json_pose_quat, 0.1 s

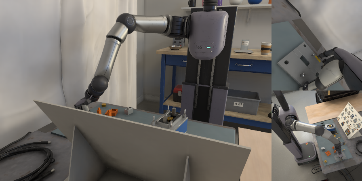R 488 -448 748, 0 -1 -100, 4 -100 1, 55, tips 13 -8 104, 13 84 105, 5 37 55, -8 34 50. Base. Camera 1101 138 1146, -85 -43 -31, -45 89 0
{"arm": {"position": [0.488, -0.448, 0.748], "rotation": [0.003, 1.000, 0.019, 0.001], "gripper": 0.055, "thumb": [0.013, -0.008, 0.104], "index": [0.013, 0.084, 0.105], "middle": [0.005, 0.037, 0.055], "ring": [-0.008, 0.034, 0.050]}, "base": [0.000, 0.000, 0.000]}

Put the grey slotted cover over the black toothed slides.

{"arm": {"position": [0.488, -0.448, 0.771], "rotation": [0.005, 1.000, 0.023, 0.001], "gripper": 0.040, "thumb": [0.012, 0.010, 0.106], "index": [0.013, 0.069, 0.107], "middle": [0.005, 0.037, 0.053], "ring": [-0.008, 0.035, 0.048]}}
